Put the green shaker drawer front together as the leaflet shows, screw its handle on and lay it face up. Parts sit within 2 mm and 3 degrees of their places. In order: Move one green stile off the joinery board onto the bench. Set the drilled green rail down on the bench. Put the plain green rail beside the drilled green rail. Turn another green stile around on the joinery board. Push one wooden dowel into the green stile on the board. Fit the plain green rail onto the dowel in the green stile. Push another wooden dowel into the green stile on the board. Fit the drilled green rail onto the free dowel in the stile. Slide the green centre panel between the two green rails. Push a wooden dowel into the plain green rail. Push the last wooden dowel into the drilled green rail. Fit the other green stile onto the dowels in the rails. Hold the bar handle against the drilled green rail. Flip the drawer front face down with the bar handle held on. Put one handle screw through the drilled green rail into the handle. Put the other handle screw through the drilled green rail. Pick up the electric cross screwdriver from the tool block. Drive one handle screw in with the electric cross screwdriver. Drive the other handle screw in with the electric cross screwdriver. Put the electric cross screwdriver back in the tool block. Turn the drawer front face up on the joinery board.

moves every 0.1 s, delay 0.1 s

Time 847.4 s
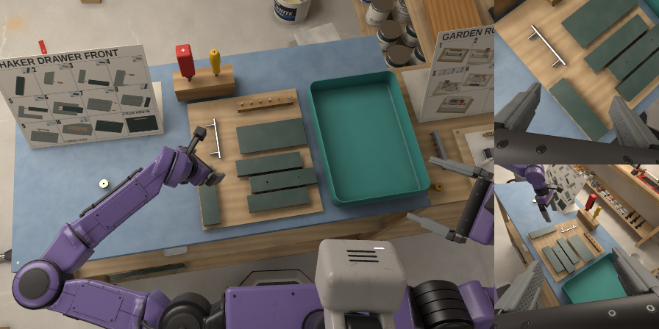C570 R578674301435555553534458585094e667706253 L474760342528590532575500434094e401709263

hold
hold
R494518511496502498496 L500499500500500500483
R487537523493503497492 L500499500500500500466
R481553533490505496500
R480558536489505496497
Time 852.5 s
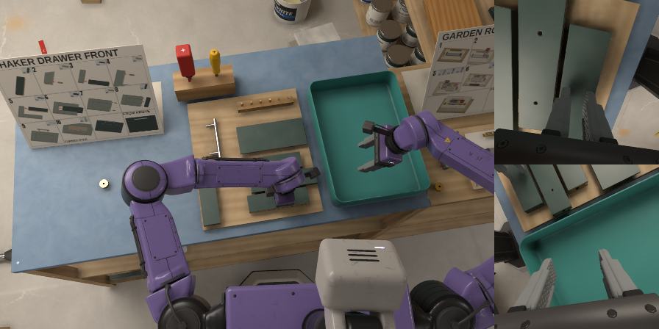C570 R580767349463593504511500599060e656702286 L524793328500600500515500401020e446711313

L501502496
L501500493
L502500489
L501500489
L501500492
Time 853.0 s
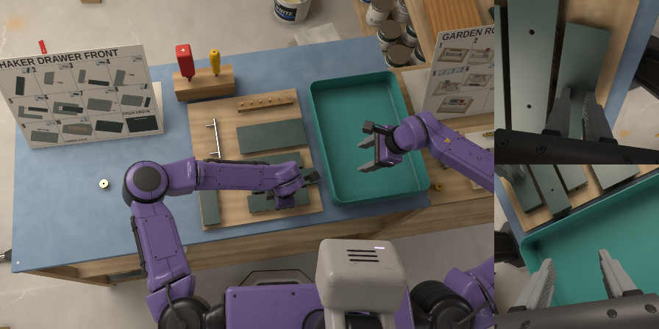C570 R580767349463593504511500599060e656702286 L525794326500600500515500401020e446711313

L500498496
L500492501
L500485503500500500521
L500486503
hold
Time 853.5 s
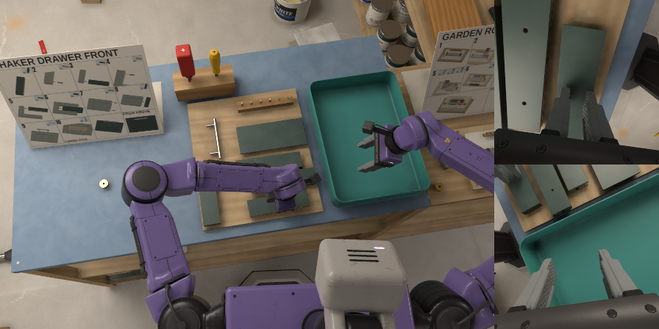C570 R580767349463593504511500599060e656702286 L525792324500600500515500401034e446710313

hold
L500499500500500500521
hold
hold
hold
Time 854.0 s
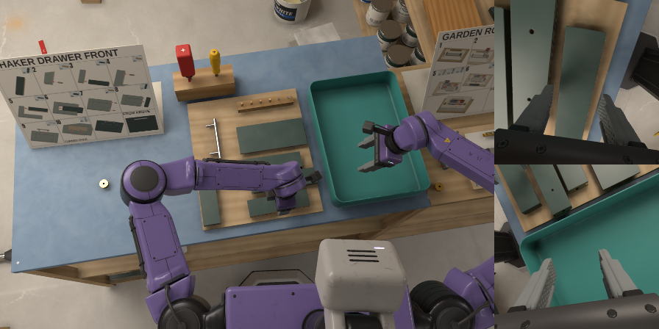C570 R580767349463593504511500599060e656702286 L525789325500600500515500401062e446708313

L500507499500498500497
L500514499500496500500
L500519499
L500518500e501514501
L500513500
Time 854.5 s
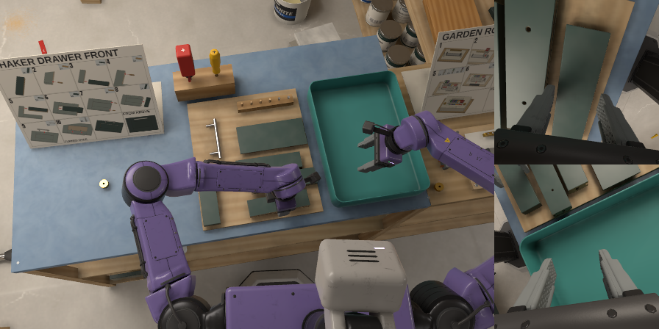C570 R580767349463593504511500599060e656702286 L525794325500600500518500402059e446710313

L500507500500500500460
L499502501500500500460
L499501501500500500490
L499501501500500500490
L499501501500500500490
hold
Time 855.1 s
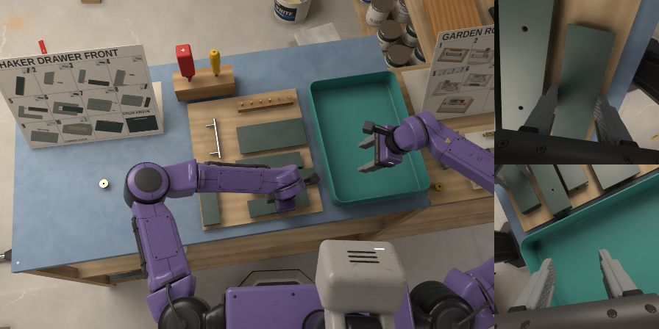C570 R580767349463593504511500599060e656702286 L525796325500600500519500402049e446713313

hold
hold
L500501500
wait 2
L496479502
L488460504
L469457512
L448472519
L431489525499501500500
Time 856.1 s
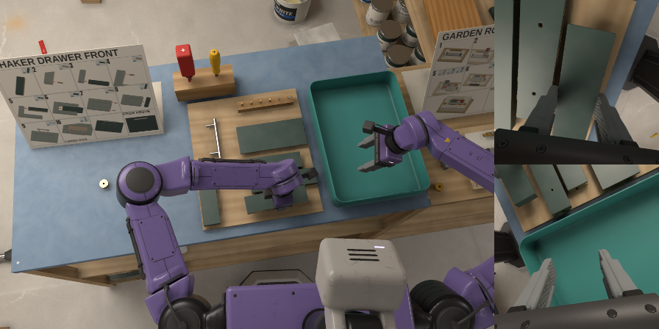C570 R581767349463593504511500599060e656702286 L522787327500600501519501402049e442708312

L424497528
L422500529
L422499530
L422499529500501501500
L422499529
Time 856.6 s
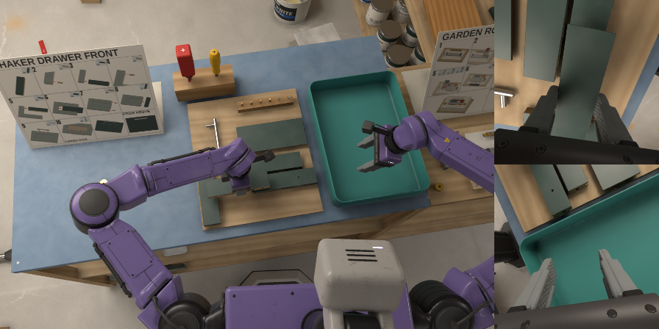C570 R580767349463593504511500599060e656702286 L492784338501600500518500402049e422704298

L422500529
L422500530e480506475
L422500530500501501500e483506477
L422500529e488505483
L422500529
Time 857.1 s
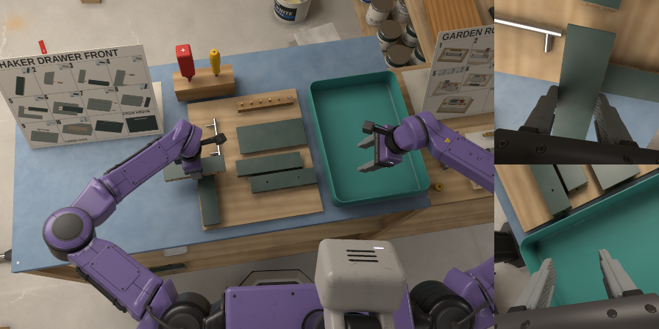C570 R580767349463593504511500599060e656702286 L460784350500600500517499401049e412705286

L424501529
L435513525
L449527519501501500500
L470538511
L485539506
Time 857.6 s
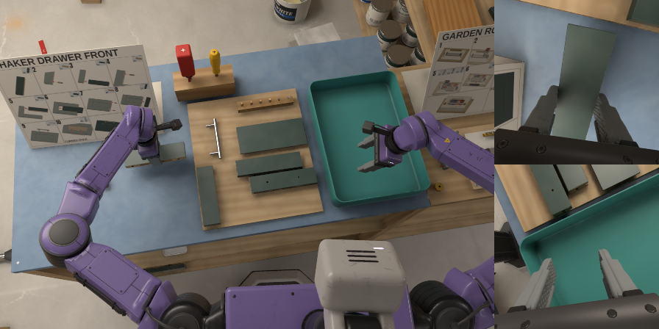C570 R580767349463593504511500599060e656702286 L430789362501600499515499401049e411709285

L496529502
hold
hold
hold
hold
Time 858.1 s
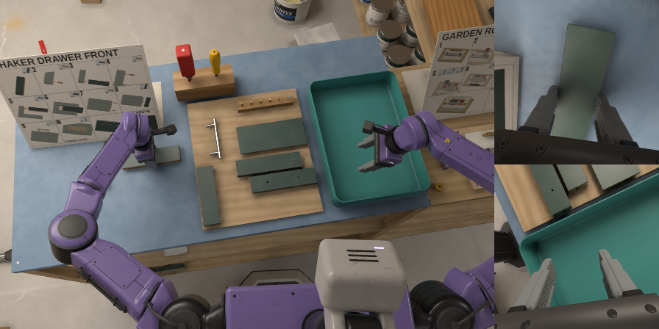C570 R580767349463593504511500599060e656702286 L428798363500600500515500401049e412711287

hold
L500501500500500500511
hold
hold
hold
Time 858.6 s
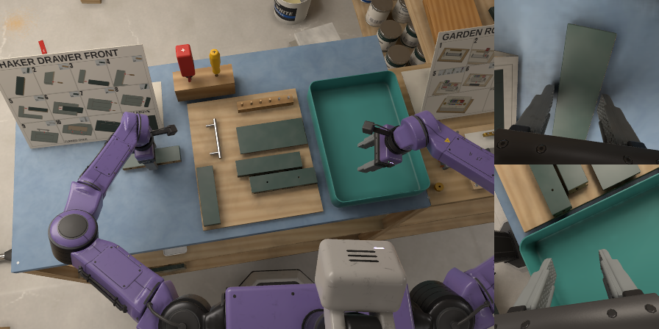C570 R580767349463593504511500599060e656702286 L428798363500600500515500401060e412712287

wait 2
L500496500
L500489500
L500481500
L500475500
L501466500
L503454499
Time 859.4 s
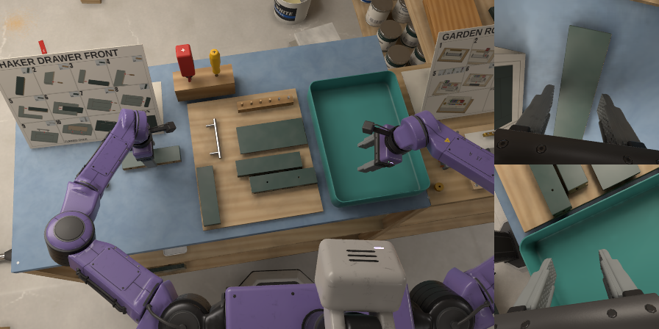C570 R580767349463593504511500599060e656702286 L428791363500600500515500401060e411709285

L514451497500500498500
L534461494500500496500
L554477490500500494500
L569490488501500492500
L577496486501500491500
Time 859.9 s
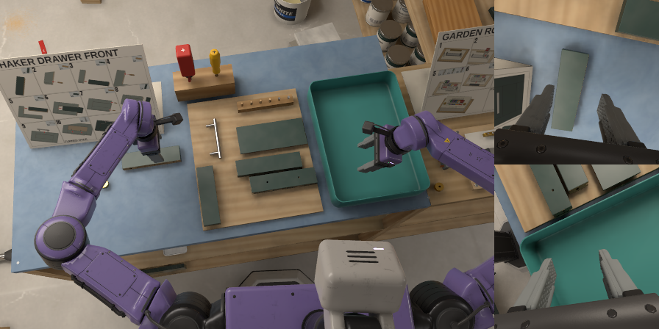C570 R580767349463593504511500599060e656702286 L439777361504600501515500401060e410704283

L579499485501500490500e505505509
L580500485501500490500
L580500485501500490500
L581500485502500490503
L581500485501500489500
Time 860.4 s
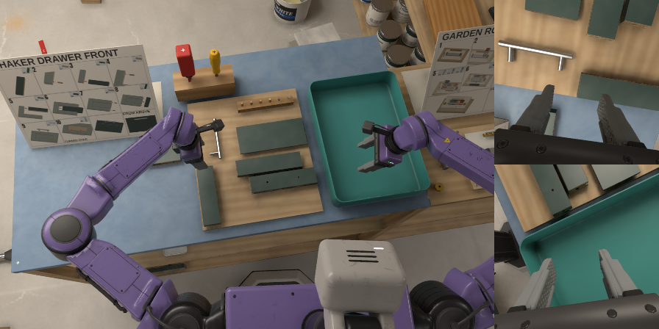C570 R580767349463593504511500599060e656702286 L475776354518598503515500401063e413705288

L581500485502500489500
L580500485502500489500
L580499485502500490500
L580499485501500490500e526511527
L581499485501500490500
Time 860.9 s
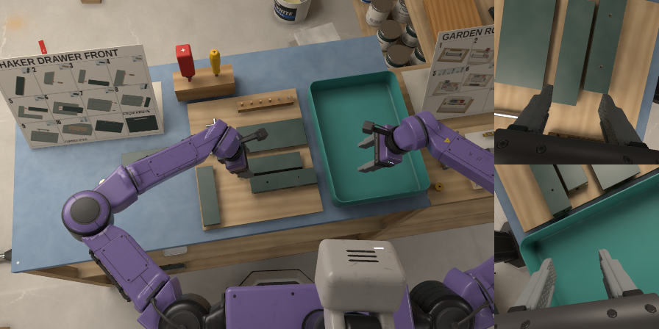C570 R580767349463593504511500599060e656702286 L504776348530595505515500401063e420706296

L581500485502500489500
L567499488502500491500
L543500492
hold
hold
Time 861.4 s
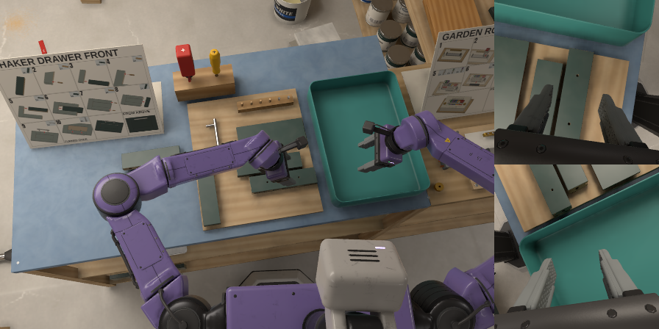C570 R581767349463593504511500599060e656702286 L531776343541591506515500401063e433710307

L500500500
L499500500500500499500
hold
hold
L500514500500500500474
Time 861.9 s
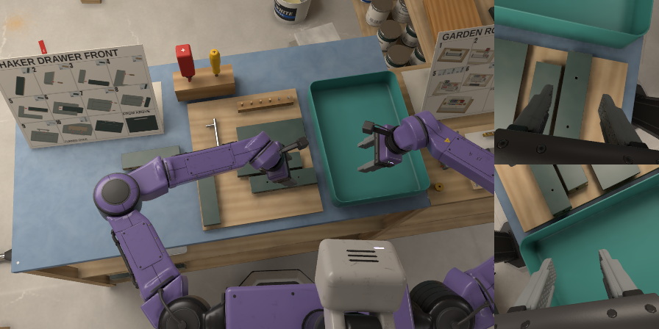C570 R580767349463593504511500599060e656702286 L532776343542591506515500401063e433711307

L499528500500500500460
L498538500500500500462
L498538501
L499530501
L499524500
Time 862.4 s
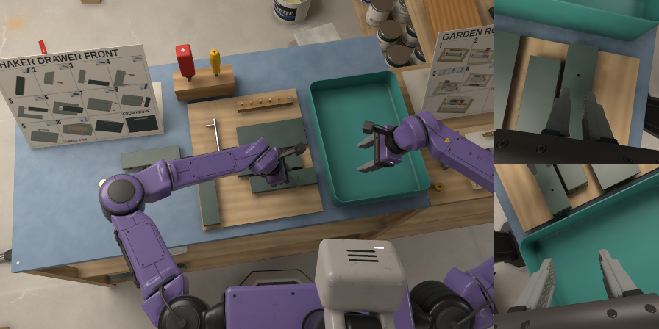C570 R580767349463593504511500599060e656702286 L531787343542591506515500401020e434715307

L500514499
hold
L501502496
L501500492
L502500489
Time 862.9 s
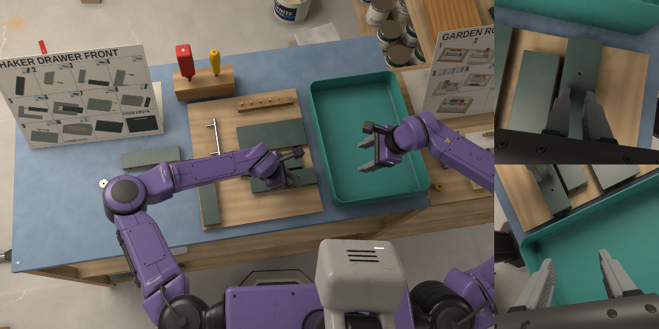C570 R580767349463593504511500599060e656702286 L531792343542591507515500401020e434718308

L502500489
L501500492
L500499496
L499492500
L499485503500500500521
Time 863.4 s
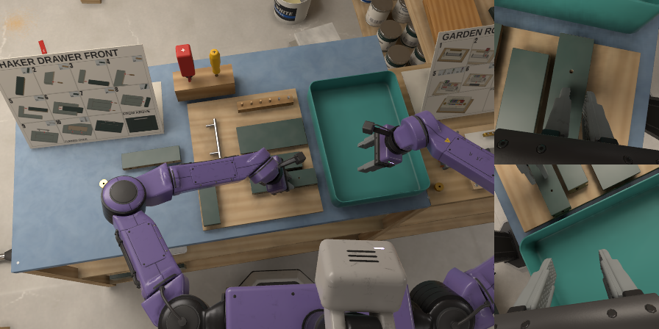C570 R580767349463593504511500599060e656702286 L532792339542591506515500401020e434718307

L500485503
hold
hold
L500499500500500500521
hold
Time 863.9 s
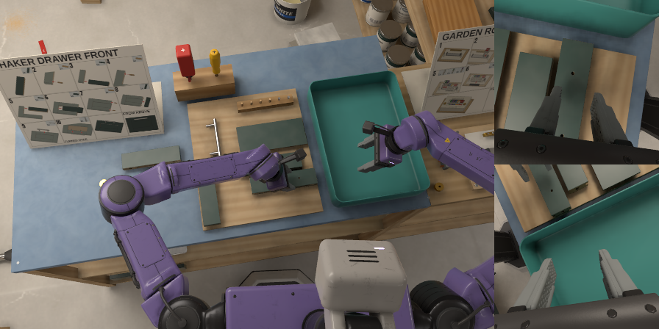C570 R580767349463593504511500599060e656702286 L532788340542591507515500401056e433716307

hold
L500500500
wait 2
L499502504500500500495
L499504506
L499509506
L499513504
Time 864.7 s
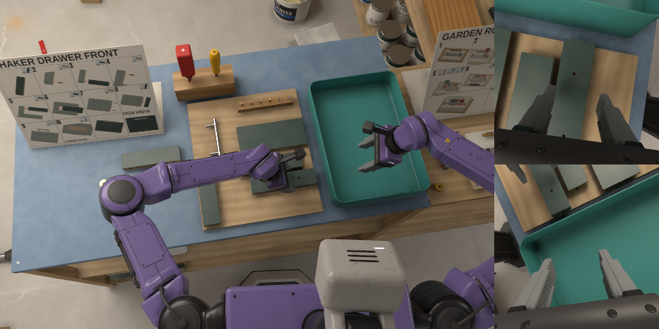C570 R580767349463593504511500599060e656702286 L531789341542591507515500401057e434716307

L500516501
L500515500
L500511500
L499509500499500500460
L499508501498500500460
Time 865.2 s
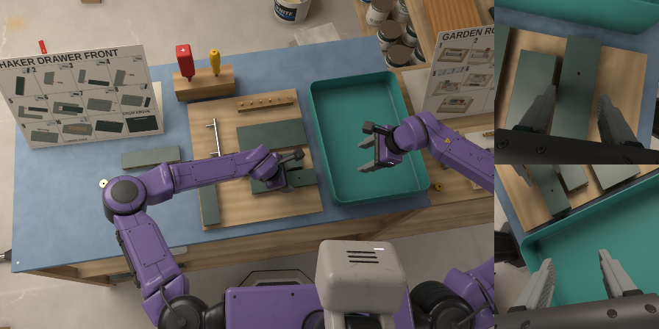C570 R580766349463593504511500599060e656702286 L531792342542590508515502401057e434718308

L499508501498500500460
L499509503498500501478
hold
hold
hold
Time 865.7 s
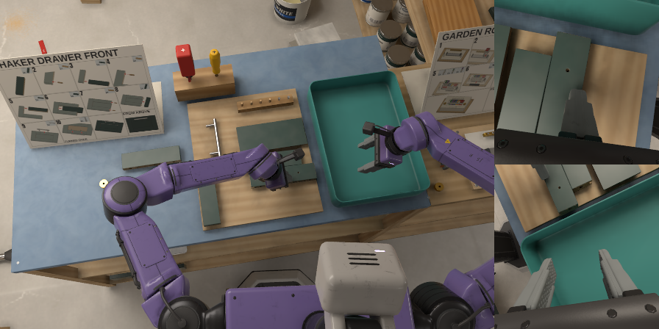C570 R580767349463593504511500599060e656702286 L531792342542591507515500401000e435718308

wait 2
L500507501
L500505499
L501504495
L502504489
L503504483
L503504482
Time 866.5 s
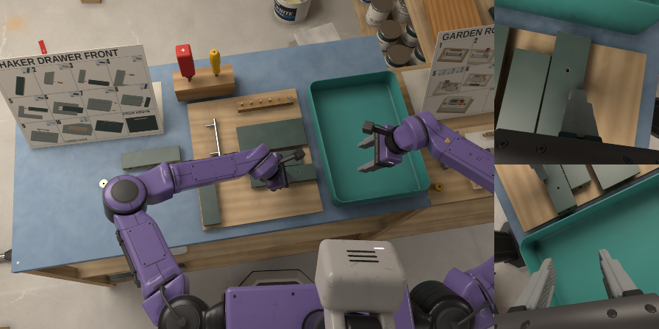C570 R580767349463593504511500599060e656702286 L532792341542591507515500401000e434718307

L502504486
L501503492500500500510
L500496498499500500507
L499489501499500500533
L499486506
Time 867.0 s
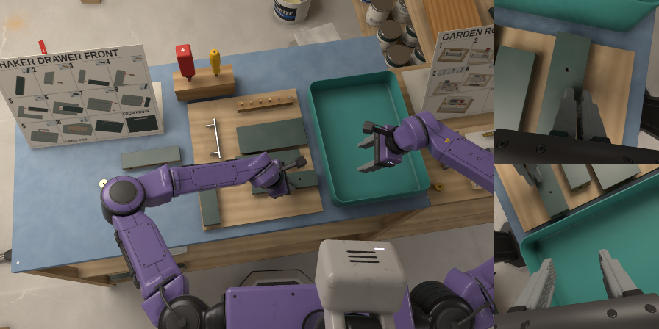C570 R580767349463593504511500599060e656702286 L532792337542591506515500401004e433717307

L498486510500500500540
L498490513500500500529
L497492515
L498495511
hold
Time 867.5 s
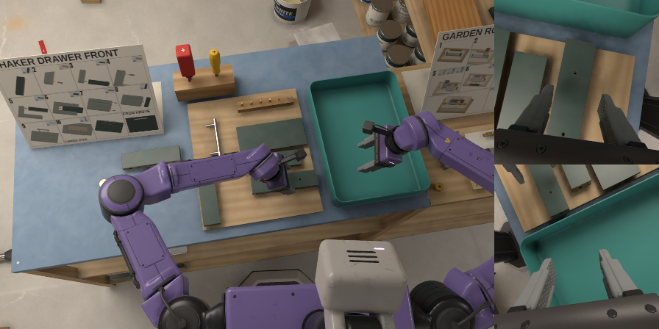C570 R580767349463593504511500599060e656702286 L531787341542591506515500401062e434715307

hold
hold
L500509499500501500500
L500519498500502500500
L500525498500503500500
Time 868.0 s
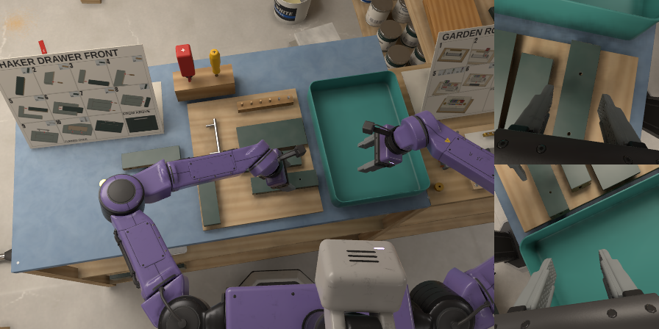C570 R580767349463593504511500599060e656702286 L531788342542591506514500401062e434716307

L500523499
L500515500
L500507500
hold
hold
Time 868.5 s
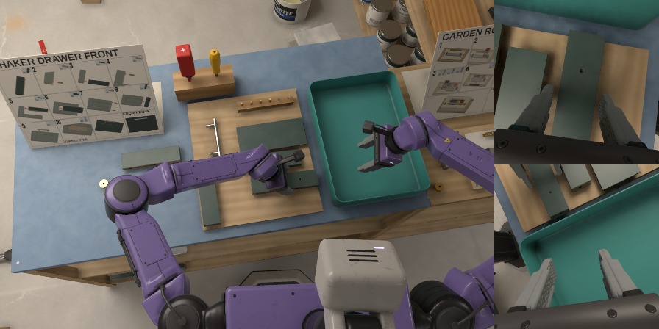C570 R580767349463593504511500599060e656702286 L531795342542591505512500401062e435719308

L499500500500500500460
L499500500500500500460
L500500500500500500460
L500500500500500500490
L500500500500500500490
L500500500500500500490
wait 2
L496478499500497500500
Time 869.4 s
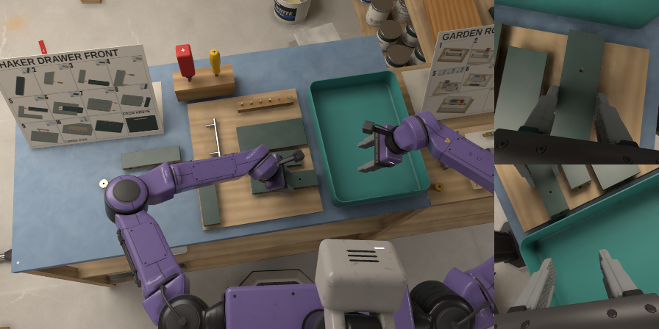C570 R580767349463593504511500599060e656702286 L531795342542591505512500401049e435719308

L488460498500492500500
L468457496500480500500e465480477
L445473493500467500500e452488463
L427489491500457500500e445496450
L419496490500452500500
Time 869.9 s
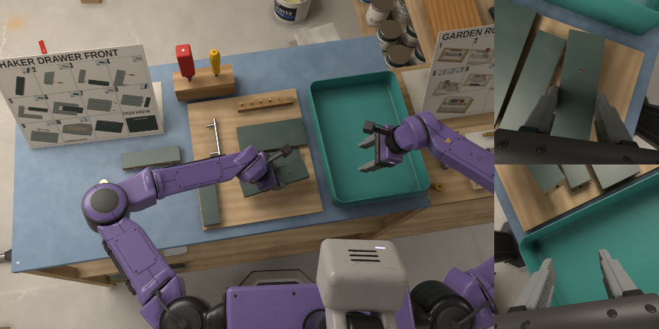C570 R581767349463593504511500599060e656702286 L517783340538591518542500409049e421713298

L416499489500450500500
L416500489500449500500
L416500488500449500500
L416500488499449500500
L414500487499450501500
